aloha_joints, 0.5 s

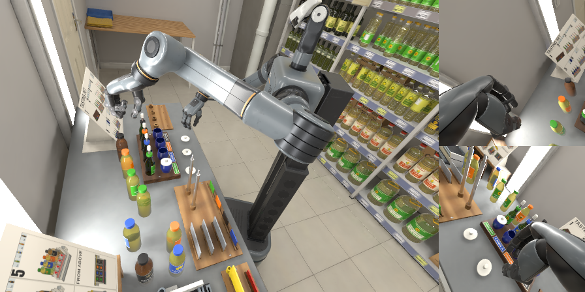R joints 23 41 -48 131 35 -73 18, 437 -12 182, 0 -1 -100, 60 80 -1, 22, tips 17 28 123, 25 66 124, 6 66 124, -13 40 67. L joints 53 106 -38 119 86 -65 43, 556 372 454, 1 0 -100, -100 -9 -1, 18, tips 17 -30 123, 25 -64 125, 6 -64 124, -13 -40 66. Torso joints 768. Base. Camera 281 859 815, 0 -77 -64, -98 -14 17
[0.928, 1.845, -0.671, 2.085, 1.509, -1.138, 0.755, 0.18, 0.017, -0.030, 0.123, 0.025, -0.064, 0.125, 0.006, -0.064, 0.124, -0.013, -0.040, 0.066, 0.395, 0.709, -0.836, 2.290, 0.612, -1.266, 0.306, 0.23, 0.017, 0.028, 0.123, 0.025, 0.066, 0.124, 0.006, 0.066, 0.124, -0.013, 0.040, 0.067, 0.768, 0.000, 0.000, 0.000]

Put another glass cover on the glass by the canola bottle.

[0.925, 1.844, -0.673, 2.066, 1.513, -1.132, 0.734, 0.18, 0.017, -0.030, 0.123, 0.025, -0.063, 0.125, 0.006, -0.064, 0.124, -0.013, -0.040, 0.066, 0.458, 0.512, -1.075, 2.049, 0.550, -1.108, 0.162, 0.23, 0.017, 0.028, 0.123, 0.025, 0.066, 0.124, 0.006, 0.066, 0.125, -0.013, 0.040, 0.067, 0.768, 0.000, 0.000, 0.000]
